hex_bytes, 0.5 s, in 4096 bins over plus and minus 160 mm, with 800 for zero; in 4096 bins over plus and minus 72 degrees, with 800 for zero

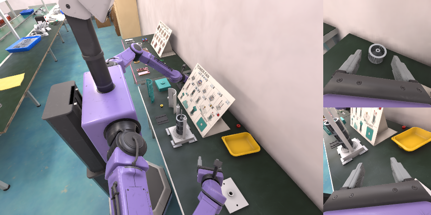R 171 700 350, 19 46 86, 98 0 -22, 68. L 205 746 1107, 73 47 50, 56 0 -83, 78. Base. Camera 812, -5 69 72, 100 7 0

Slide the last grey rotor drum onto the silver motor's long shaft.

80080080080080080047A76080CA278008008002A9800800800
